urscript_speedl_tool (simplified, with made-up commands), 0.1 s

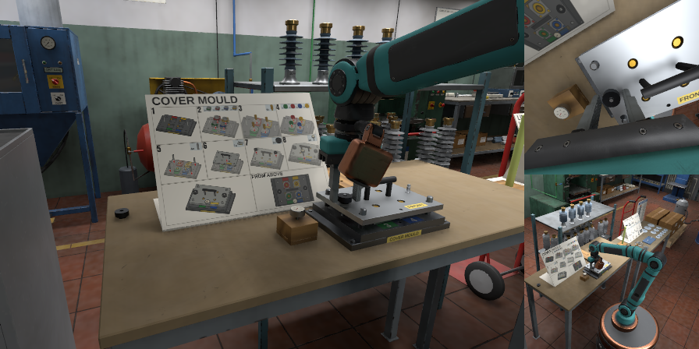R 174 238 629, 0 100 0, 98 0 18, 39. Base. Camera 315, 0 30 95, 100 -1 0

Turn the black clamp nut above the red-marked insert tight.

speedl(in_tool([0.000, 0.000, 0.000, 0.00, 0.00, 0.00]), a=5)
rq_move(166)
set_base([0.000, 0.000, 0.00])
